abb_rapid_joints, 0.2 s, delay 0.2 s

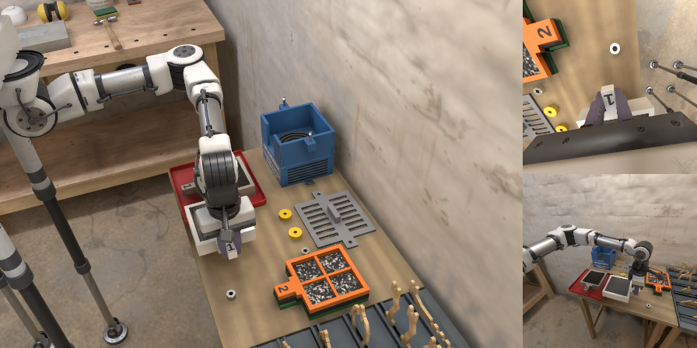R joints -18 92 94 106 -91 -85 -10, 638 -284 71, 0 0 -100, -98 -20 0, 19. Torso joints 689. Base. Camera 653 -978 865, 7 76 -65, 99 -14 -6
MoveAbsJ [-17.6,92.3,93.9,106.2,-91.1,-85.4,-10.1], vmax, fine, tool0;
g_MoveTo 19.1;
Set_torso [688.7];
Set_base [0.0,0.0,0.0];

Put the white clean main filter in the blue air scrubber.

MoveAbsJ [-25.9,96.6,86.1,107.6,-97.8,-92.5,15.6], vmax, fine, tool0;
g_MoveTo 9.3;
Set_torso [687.7];
